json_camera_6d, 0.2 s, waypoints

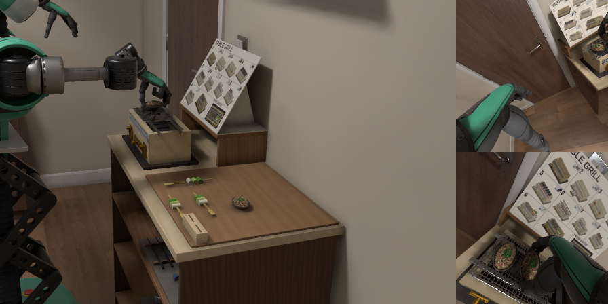R -280 -183 2029, -5 93 35, 92 -9 38, 63, tips 15 9 124, 24 88 125, 6 87 125, -10 43 56, -22 42 51. L -681 -478 2195, -4 94 34, -85 15 -51, 96, tips 15 12 123, 21 -106 124, 4 -106 125, -13 -107 122, -28 -104 102. Base. Camera 1525, 5 -94 -34
{"right": {"position": [-0.280, -0.183, 2.029], "rotation": [-0.386, -0.346, 0.856, 0.921, -0.092, 0.378], "gripper": 0.063, "thumb": [0.015, 0.009, 0.124], "index": [0.024, 0.088, 0.125], "middle": [0.006, 0.087, 0.125], "ring": [-0.010, 0.043, 0.056], "little": [-0.022, 0.042, 0.051]}, "left": {"position": [-0.681, -0.478, 2.195], "rotation": [0.531, 0.313, -0.787, -0.846, 0.147, -0.513], "gripper": 0.096, "thumb": [0.015, 0.012, 0.123], "index": [0.021, -0.106, 0.124], "middle": [0.004, -0.106, 0.125], "ring": [-0.013, -0.107, 0.122], "little": [-0.028, -0.104, 0.102]}, "base": [0.000, 0.000, 0.000]}

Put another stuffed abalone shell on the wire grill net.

{"right": {"position": [-0.281, -0.174, 2.032], "rotation": [-0.386, -0.346, 0.855, 0.921, -0.093, 0.378], "gripper": 0.048, "thumb": [0.015, 0.020, 0.124], "index": [0.023, 0.082, 0.125], "middle": [0.006, 0.080, 0.124], "ring": [-0.010, 0.044, 0.055], "little": [-0.022, 0.042, 0.051]}, "left": {"position": [-0.680, -0.478, 2.195], "rotation": [0.533, 0.314, -0.786, -0.845, 0.147, -0.514], "gripper": 0.096, "thumb": [0.015, 0.012, 0.123], "index": [0.021, -0.106, 0.124], "middle": [0.004, -0.106, 0.125], "ring": [-0.013, -0.107, 0.122], "little": [-0.028, -0.104, 0.102]}, "base": [0.000, 0.000, 0.000]}
